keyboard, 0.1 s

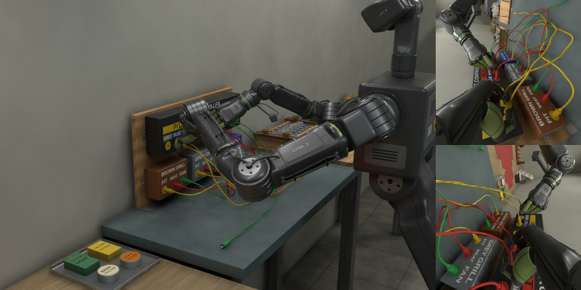R -12 448 1692, -60 71 36, -52 -1 -85, 3, tips 18 34 106, 19 58 108, 7 45 63, -10 43 56, -22 41 51. L -117 449 1524, -61 69 37, -52 0 -85, 3, tips 18 -34 106, 18 -59 107, 7 -45 63, -10 -43 56, -22 -41 51. Base. Camera 653, 0 28 96, 100 0 0

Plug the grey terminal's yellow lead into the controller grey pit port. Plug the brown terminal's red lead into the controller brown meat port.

R> a1 f1 w2 q1 x3 L> a4 f1 x3
